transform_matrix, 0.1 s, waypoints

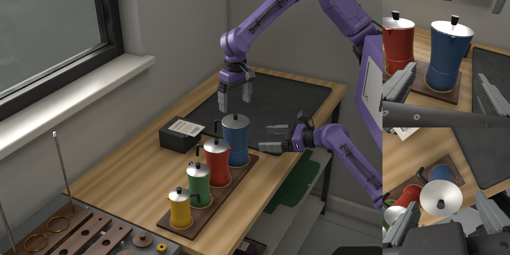R 523 -130 222, 0 0 -100, -77 -64 0, 92. L 422 -69 122, 91 -34 -23, -34 -94 0, 94. Camera 592 1180 940, 5 -85 -52, -100 -3 -5
right matrix: 0.637 -0.771 0.004 0.523 -0.771 -0.637 0.000 -0.130 0.003 -0.003 -1.000 0.222; gripper: 0.092
left matrix: 0.215 -0.344 0.914 0.422 -0.075 -0.939 -0.336 -0.069 0.974 0.004 -0.227 0.122; gripper: 0.094

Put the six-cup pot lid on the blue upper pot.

right matrix: 0.632 -0.775 -0.001 0.523 -0.775 -0.632 0.002 -0.232 -0.002 -0.001 -1.000 0.240; gripper: 0.094
left matrix: 0.201 -0.348 0.916 0.423 -0.076 -0.938 -0.339 -0.069 0.977 -0.002 -0.215 0.122
